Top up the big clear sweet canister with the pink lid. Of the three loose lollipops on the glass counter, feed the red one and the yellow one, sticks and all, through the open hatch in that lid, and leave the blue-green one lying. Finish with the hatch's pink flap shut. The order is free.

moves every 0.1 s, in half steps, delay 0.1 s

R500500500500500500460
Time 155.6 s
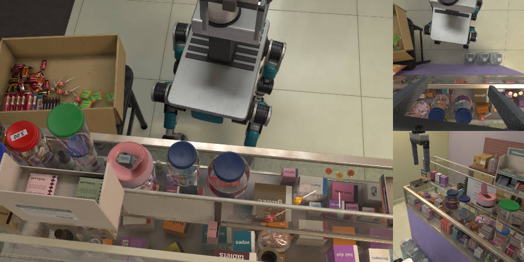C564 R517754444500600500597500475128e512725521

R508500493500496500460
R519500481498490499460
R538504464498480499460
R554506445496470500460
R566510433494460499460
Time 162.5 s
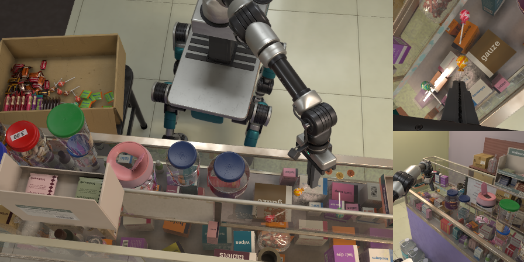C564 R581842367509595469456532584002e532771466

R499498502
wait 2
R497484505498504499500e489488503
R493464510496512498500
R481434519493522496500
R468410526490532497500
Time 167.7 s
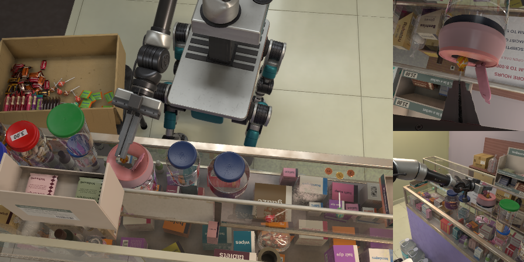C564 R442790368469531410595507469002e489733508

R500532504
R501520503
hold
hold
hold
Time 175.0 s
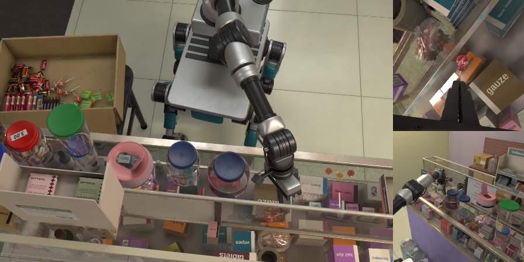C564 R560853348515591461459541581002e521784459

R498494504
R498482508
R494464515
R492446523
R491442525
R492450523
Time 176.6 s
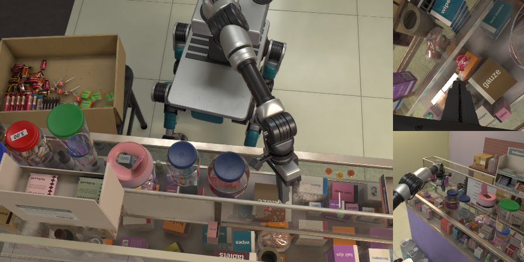C564 R557836355513590459464542583002e516769465

R462384532490540493500
R448380533489544492500
R435386533488546489500
R427396531486548488500
R416406530485548485500
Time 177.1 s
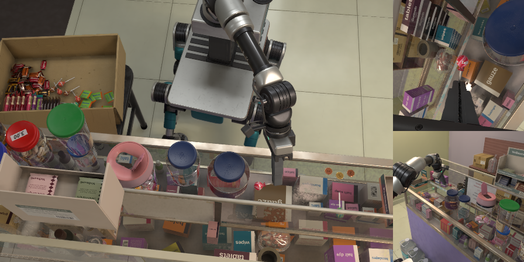C564 R547813361505586449492551586002e511750479

R411412527483546484500
R404420526483546484500
R400428526482544483500
R398434525483544482500
R395438523481544481500
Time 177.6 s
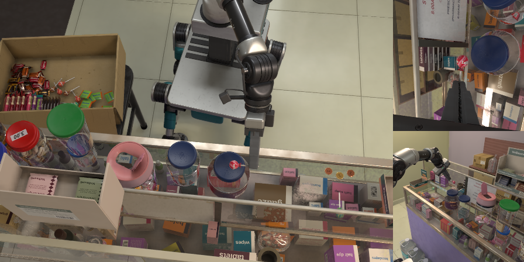C564 R528797366497579439525560576002e507737495

R393442522479544480500
R393446522477542479500
R390450523477540479500
R388452522477540476500
R387456521477538476500
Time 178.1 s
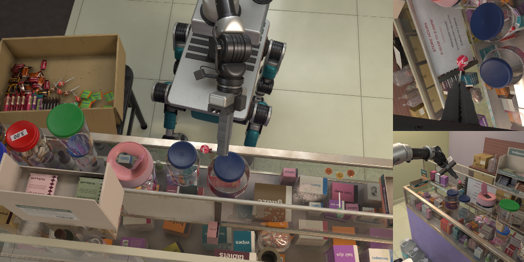C564 R506786370489570429554564555002e505730508

R388458522475538475500
R387462521475536475500
R389466520474536472500
R390470518474534472500
R391472516472532471500
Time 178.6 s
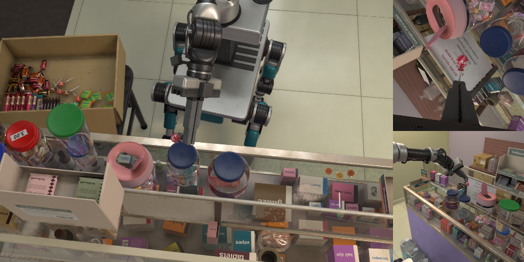C564 R484779374482559422576559527002e504726517

R393474513470532470500
R394478511470530470500
R399484507470530470500
R401488503469528470500
R406496497470526468500
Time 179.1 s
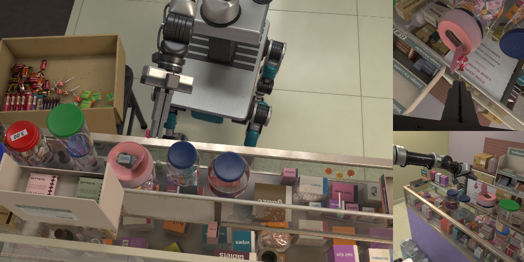C564 R463775376476547415590544499002e502726521

R409500492468526467500
R417508480468524467500
R427514472467522469500
R438522467470520470500
R452526463473516474500
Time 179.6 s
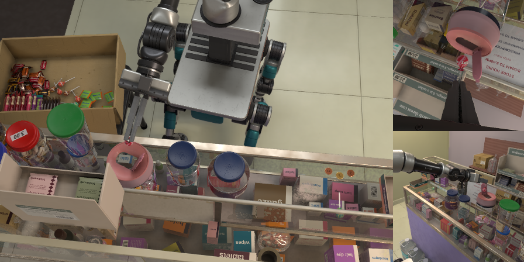C564 R447776372471534411595520476002e495728516

R469524465479512480500
R480522469485508485500
hold
hold
hold
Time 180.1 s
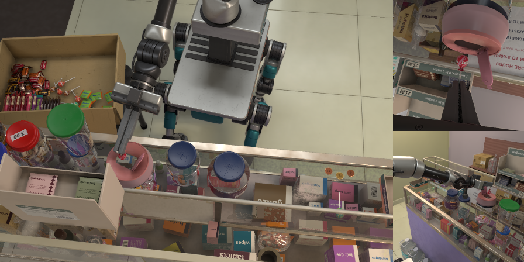C564 R442780367468528409595507469002e491731511

hold
R500512500
R501526503
R502548505
R501560507
R501564507
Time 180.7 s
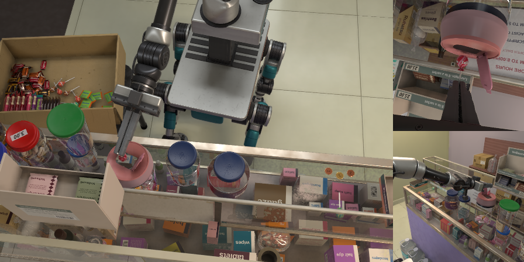C564 R443785368469528409595507469002e490732509

R501558507
R502546505
R500532504
hold
hold
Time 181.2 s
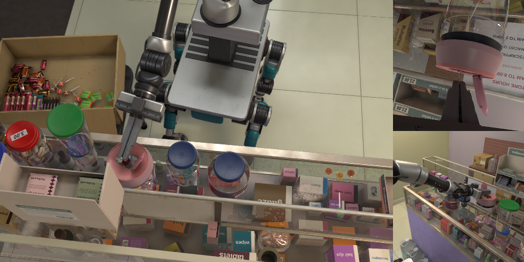C564 R443794369469528409595507469002e489734507

hold
hold
R500502500500500500512
hold
hold
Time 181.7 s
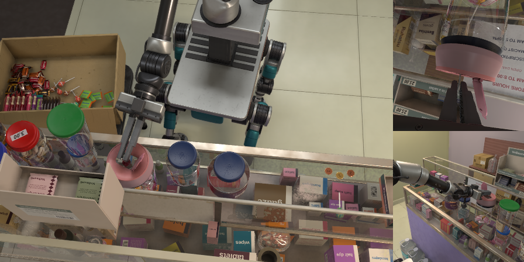C564 R443795369469528409595507469014e488734507

hold
hold
hold
R507490513503500499486
R516480525506500497500
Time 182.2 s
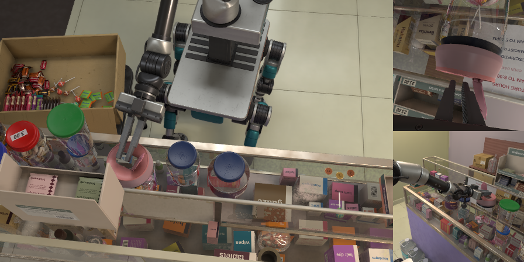C564 R443795369469528409595507469010e489733508

R532464538512500495500
R543456542519502494500
R552456530527502492500
R559460516530500491500
R560466498533500490500
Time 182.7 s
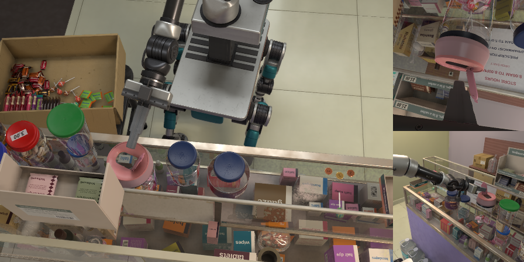C564 R451788375469541414595507470000e500728514

R559472487533500490500
R559478479533502490500
R554484475533502490500
R547492471533502490500e512524443
R538500464534502491500e500534428
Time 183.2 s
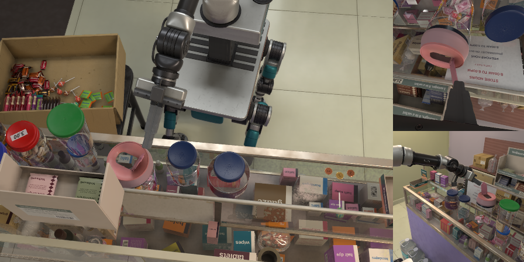C564 R462783371473561426595507471000e510730507

R517510455533502490500e488550409
R501520448530502491500e477564399
R487524452522502494500
R481522463515500497500
R485512478508500498500
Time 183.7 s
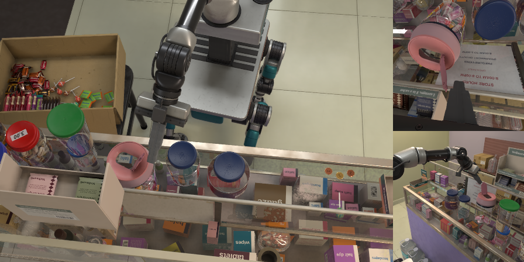C564 R463786362475576439595508471000e506741489

hold
hold
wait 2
R500502500
R494498503
R479492509
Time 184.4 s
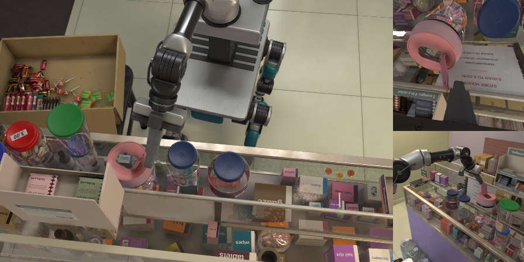C564 R462787361476577441595507471000e505743487

R461486518
R443484526
R436488531
R429498535
R432512534
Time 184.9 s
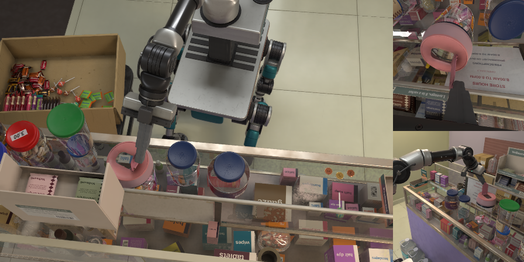C564 R453785365476577441595507471000e500741490

R435530533
R445544527
R455556524
R471558516
R484552509
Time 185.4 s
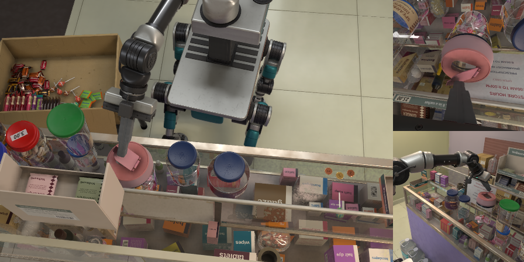C564 R441792371476577441595507471000e496740493

R491542504
R496534503
R497524501
R500518500
hold
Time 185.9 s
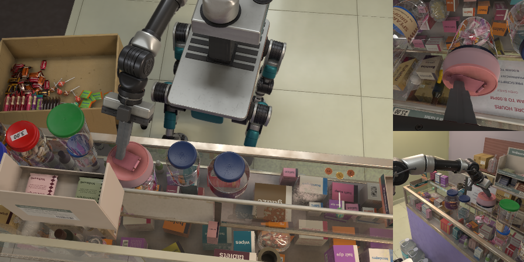C564 R440799372476576440595507471000e496740493

hold
hold
R500498500
R503482504
R507452517
R513422534
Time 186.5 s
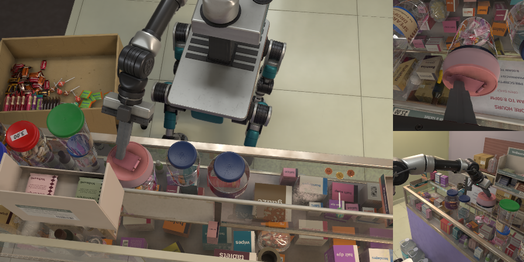C564 R440797373476577441595507471000e496739494

R522404555
R530406571
R533418574
R531432569
R523452554
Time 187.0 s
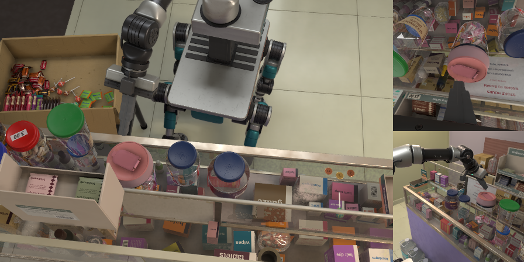C564 R445779385476577440595508471000e501731507

R516470538
R508484523
R503492511
hold
hold
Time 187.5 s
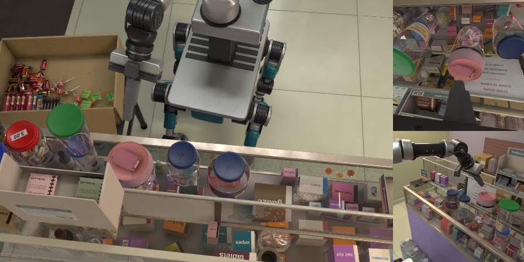C564 R448775390476577441595507471000e503729512

hold
R500500500500500500540
R500500500500500500540
R500500500500500500540
R500500500500500500540
R500500500500500500526
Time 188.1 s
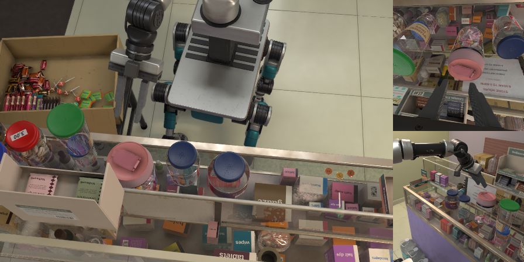C564 R448775390476577441595507471065e503729512

hold
hold
hold
hold
hold
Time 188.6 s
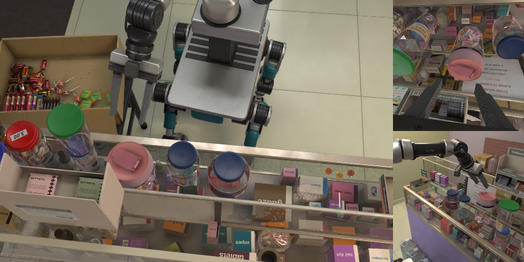C564 R448775390476577441595507471070e503729512

hold
hold
hold
hold
hold
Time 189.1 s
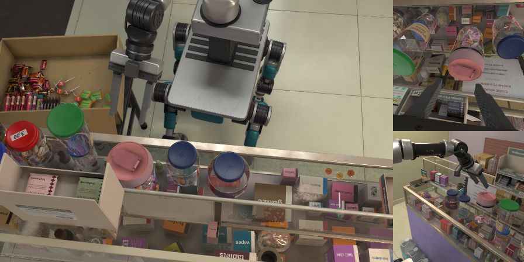C564 R448775390476577441595507471070e503729512

done
